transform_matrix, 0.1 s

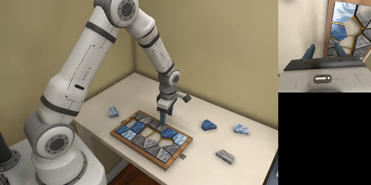R 541 -7 57, 0 0 -100, -94 -35 0, 68. Camera -22 -525 729, 51 64 -57, 77 -64 -3
matrix: 0.352 -0.936 -0.001 0.541 -0.936 -0.352 0.004 -0.007 -0.004 0.000 -1.000 0.057; gripper: 0.068

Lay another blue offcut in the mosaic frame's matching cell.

matrix: 0.536 -0.844 -0.003 0.584 -0.844 -0.536 -0.001 -0.042 -0.001 0.003 -1.000 0.056
